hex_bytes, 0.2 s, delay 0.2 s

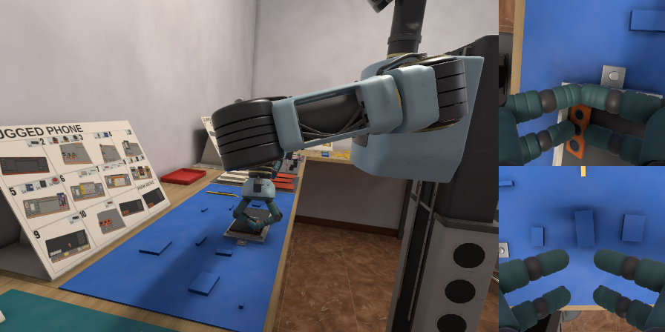R 80 240 941, -25 97 6, 24 0 97, 17, tips 19 -17 109, 19 17 109, -19 17 110, -19 -18 109. L 35 300 631, -1 95 -30, -99 2 10, 0, tips 19 5 108, 19 -6 108, -19 -13 109, -19 9 105. Base. Camera 326, 1 21 98, 100 -6 0

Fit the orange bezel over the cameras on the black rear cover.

800800800800800800D808008008008008008008008008008008008007FE7FF809800800800FF5800800800800800800800800800800800800800800800
